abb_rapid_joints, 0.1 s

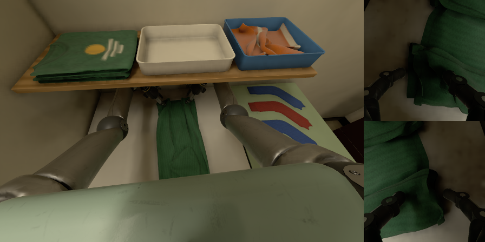R joints 49 -3 24 34 -54 -79 54, 702 -112 794, 7 48 -87, 97 -24 -6, 54, tips 0 -36 145, 23 102 129, 0 35 147, -23 103 129. L joints 49 -5 17 34 -54 -74 62, 700 60 792, 8 -48 -87, -96 -26 5, 53, tips 0 36 145, 23 -102 129, 0 -35 147, -23 -102 130. Torso joints 747. Base. Head -6 59. Camera 124 -8 1458, 51 -6 -86, -11 -99 0
T_ROB_R: MoveAbsJ [49.4,-2.9,24.4,34.4,-54.1,-79.2,54.1], vmax, fine, tool0;
T_ROB_R: g_MoveTo 53.5;
T_ROB_R: Set_thumb [0.0,-36.5,144.8];
T_ROB_R: Set_index [23.0,102.4,129.3];
T_ROB_R: Set_middle [0.0,34.8,146.6];
T_ROB_R: Set_ring [-23.0,102.7,129.0];
T_ROB_L: MoveAbsJ [48.9,-5.2,16.5,34.5,-54.3,-73.5,61.9], vmax, fine, tool0;
T_ROB_L: g_MoveTo 53.1;
T_ROB_L: Set_thumb [0.0,36.1,144.9];
T_ROB_L: Set_index [23.0,-102.4,129.2];
T_ROB_L: Set_middle [0.0,-34.7,146.6];
T_ROB_L: Set_ring [-23.0,-101.6,130.1];
Set_torso [746.9];
Set_base [0.0,0.0,0.0];
Set_head [-6.3,58.8];

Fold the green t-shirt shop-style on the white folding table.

T_ROB_R: MoveAbsJ [49.3,-2.5,23.2,33.3,-52.4,-77.4,52.6], vmax, fine, tool0;
T_ROB_R: g_MoveTo 54.4;
T_ROB_R: Set_thumb [0.0,-36.8,144.8];
T_ROB_R: Set_index [23.0,102.3,129.4];
T_ROB_R: Set_middle [0.0,35.4,146.5];
T_ROB_R: Set_ring [-23.0,102.3,129.5];
T_ROB_L: MoveAbsJ [49.1,-4.8,15.3,32.7,-52.0,-71.6,60.0], vmax, fine, tool0;
T_ROB_L: g_MoveTo 54.0;
T_ROB_L: Set_thumb [0.0,36.5,144.9];
T_ROB_L: Set_index [23.0,-102.5,129.4];
T_ROB_L: Set_middle [0.0,-34.3,146.6];
T_ROB_L: Set_ring [-23.0,-102.9,129.3];
